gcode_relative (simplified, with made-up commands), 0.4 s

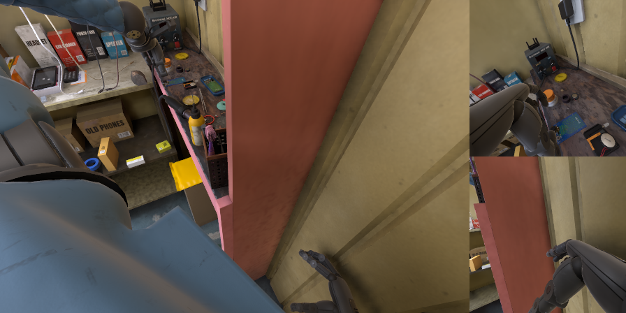R 302 18 791, -13 79 -60, 88 37 31, 96, tips 17 -13 122, 29 106 123, 6 107 125, -18 107 121. L 446 692 1033, 20 -4 -98, -41 -91 -5, 30, tips 17 -14 108, 27 -78 109, 6 -44 75, -13 -40 66. Camera 105 55 1387, 48 45 -76, 68 -73 0

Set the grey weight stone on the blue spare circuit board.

T2 G91 G1 X-9.6 Y16.8 Z4.1 A8.9 B5.7 C-11.3 S30.4
